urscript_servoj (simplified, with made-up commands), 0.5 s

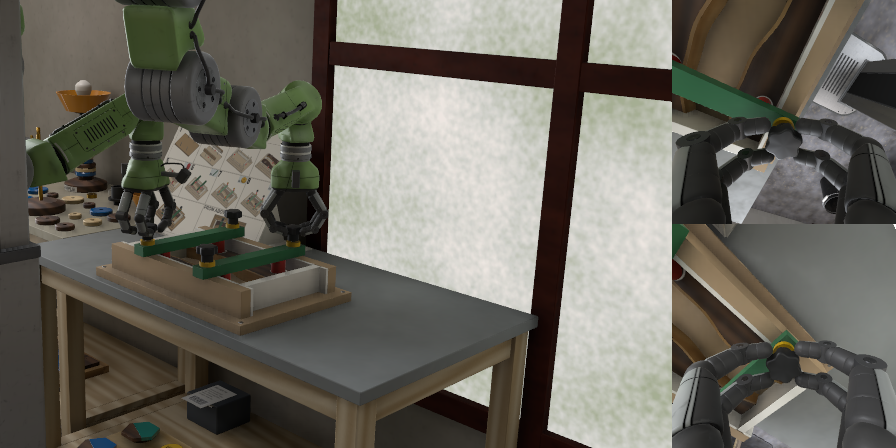R joints -24 15 44 36 141 116 -152, 549 14 890, 0 0 -100, 74 -67 1, 21, tips 18 -18 130, 18 18 131, -18 19 130, -18 -19 130. L joints -1 -19 11 122 115 154 141, 332 193 886, 0 0 -100, -91 -41 1, 24, tips 18 19 131, 18 -21 130, -18 -18 130, -18 18 130. Torso joints 788. Base. Camera -623 -1185 1333, 71 66 -24, 69 -73 4
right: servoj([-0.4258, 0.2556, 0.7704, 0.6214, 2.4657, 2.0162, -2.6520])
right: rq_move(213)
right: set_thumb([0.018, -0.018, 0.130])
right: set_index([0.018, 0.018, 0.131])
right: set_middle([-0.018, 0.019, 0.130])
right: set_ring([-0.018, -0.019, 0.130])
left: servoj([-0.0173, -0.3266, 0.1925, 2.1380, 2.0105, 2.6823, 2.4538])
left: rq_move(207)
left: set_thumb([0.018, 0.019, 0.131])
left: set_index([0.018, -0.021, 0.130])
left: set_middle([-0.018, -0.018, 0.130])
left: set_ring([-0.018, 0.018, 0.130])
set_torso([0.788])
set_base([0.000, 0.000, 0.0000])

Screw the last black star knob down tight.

right: servoj([-0.4253, 0.2620, 0.7528, 0.6362, 2.4598, 2.0275, -2.5145])
right: rq_move(252)
right: set_thumb([0.018, -0.010, 0.125])
right: set_index([0.018, 0.005, 0.124])
right: set_middle([-0.018, 0.005, 0.123])
right: set_ring([-0.018, -0.005, 0.123])
left: servoj([-0.0159, -0.3368, 0.2146, 2.1218, 2.0176, 2.6747, 2.3157])
left: rq_move(246)
left: set_thumb([0.018, 0.011, 0.127])
left: set_index([0.018, -0.010, 0.125])
left: set_middle([-0.018, -0.006, 0.125])
left: set_ring([-0.018, 0.004, 0.125])
